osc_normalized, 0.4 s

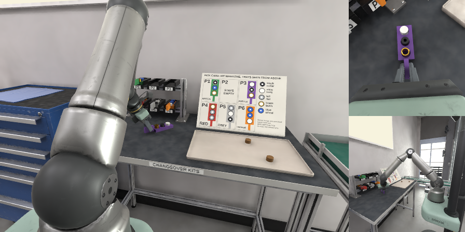R 611 109 23, 38 -30 -88, -63 -78 0, 11. Base. Camera -149 -199 385, 91 22 -35, 24 -97 1

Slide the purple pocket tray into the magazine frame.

[0.000, -0.004, 0.066, 0.000, 0.000, 0.000, 1.00, 0.000, 0.000, 0.000]
